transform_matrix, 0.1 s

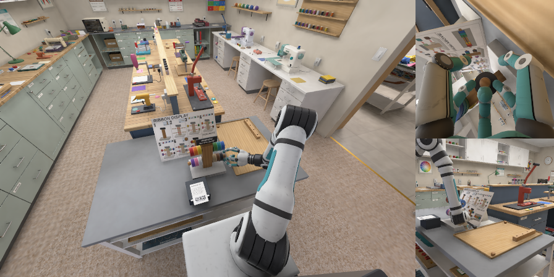R 552 -114 89, 63 71 -31, -76 65 -7, 50, tips 0 -53 147, 50 -17 147, 15 20 147, 13 -17 94, -26 -8 150. Base. Camera 20 162 844, 67 -20 -71, -28 -96 0
matrix: -0.154 -0.761 0.630 0.552 -0.280 0.645 0.711 -0.114 -0.947 -0.067 -0.313 0.089; gripper: 0.050; thumb: 0.000 -0.053 0.147; index: 0.050 -0.017 0.147; middle: 0.015 0.020 0.147; ring: 0.013 -0.017 0.094; little: -0.026 -0.008 0.150
base: 0.000 0.000 0.000

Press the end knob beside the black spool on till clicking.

matrix: -0.155 -0.761 0.630 0.551 -0.280 0.645 0.711 -0.119 -0.947 -0.067 -0.313 0.089; index: 0.051 -0.017 0.147; ring: 0.013 -0.017 0.093; little: -0.024 -0.008 0.148
